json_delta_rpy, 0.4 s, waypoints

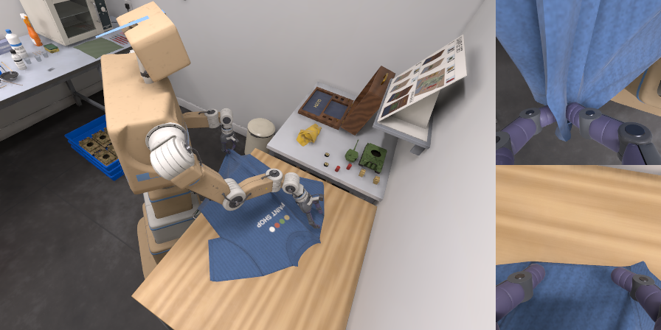R 576 -425 850, 52 -48 -71, -68 -73 0, 60, tips 0 -38 146, 0 38 147. L 361 137 772, 5 -13 -99, -94 -35 0, 0, tips 0 -4 142, 0 -21 144. Base. Camera -10 -768 1795, 32 58 -75, 92 -38 10

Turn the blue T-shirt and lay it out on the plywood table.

{"right": {"position": {"x": 1.7, "y": -6.4, "z": -36.4}, "rotation": {"roll": 0.0, "pitch": 0.1, "yaw": -1.0}, "thumb": {"thumb_x": 0.0, "thumb_y": 0.5, "thumb_z": 0.1}, "index": {"index_x": 0.0, "index_y": 0.3, "index_z": 0.0}}, "left": {"position": {"x": -0.1, "y": 0.0, "z": 0.0}, "thumb": {"thumb_x": 0.0, "thumb_y": -24.1, "thumb_z": -18.1}, "index": {"index_x": 0.0, "index_y": 39.8, "index_z": -22.3}}, "base": {"forward": -0.1, "left": -0.1, "turn_left": 0.0}}
